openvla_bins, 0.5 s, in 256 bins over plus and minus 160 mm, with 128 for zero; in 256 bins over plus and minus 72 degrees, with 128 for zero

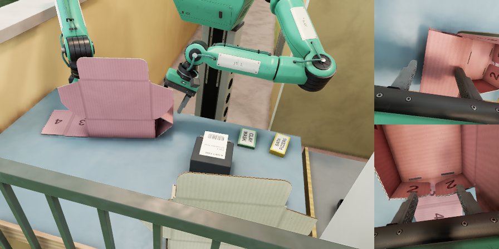R -344 -64 1010, -7 80 60, 5 60 -80, 71. L -61 -66 1016, -45 78 43, -89 -34 -30, 70. Base. Camera 1461, 6 -78 -62

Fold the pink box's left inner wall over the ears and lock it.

128 128 128 128 128 128 167 74 140 134 125 131 122 152 128 128 128
